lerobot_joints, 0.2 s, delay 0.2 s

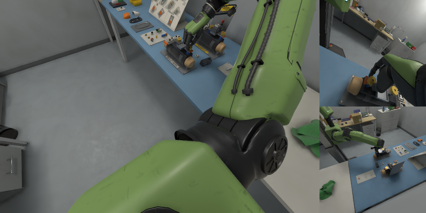R joints -46 128 58 83 63, 477 -467 131, 1 2 -100, 17 99 2, 3, tips 1 33 123, 23 59 125, 7 44 73, -10 41 65. Torso joints 541. Base. Camera 105 -36 477, 40 -26 -88, -54 -84 0
{"j1.pos": -45.6, "j2.pos": 127.9, "j3.pos": 57.7, "j4.pos": 82.9, "j5.pos": 62.9, "grip.pos": 4, "thumb_x.pos": 1.1, "thumb_y.pos": 33.0, "thumb_z.pos": 122.9, "index_x.pos": 22.7, "index_y.pos": 59.3, "index_z.pos": 125.0, "middle_x.pos": 6.9, "middle_y.pos": 43.6, "middle_z.pos": 73.3, "ring_x.pos": -10.1, "ring_y.pos": 40.7, "ring_z.pos": 65.2, "t1.pos": 540.6, "forward.pos": 0.0, "left.pos": 0.0, "turn_left.pos": 0.0}

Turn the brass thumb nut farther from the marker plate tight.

{"j1.pos": -45.5, "j2.pos": 127.9, "j3.pos": 57.6, "j4.pos": 82.7, "j5.pos": 63.2, "grip.pos": 17, "thumb_x.pos": 7.6, "thumb_y.pos": 23.9, "thumb_z.pos": 124.0, "index_x.pos": 22.3, "index_y.pos": 68.1, "index_z.pos": 125.5, "middle_x.pos": 6.9, "middle_y.pos": 43.6, "middle_z.pos": 73.0, "ring_x.pos": -10.1, "ring_y.pos": 40.7, "ring_z.pos": 65.3, "t1.pos": 540.7, "forward.pos": 0.1, "left.pos": 0.0, "turn_left.pos": 0.0}
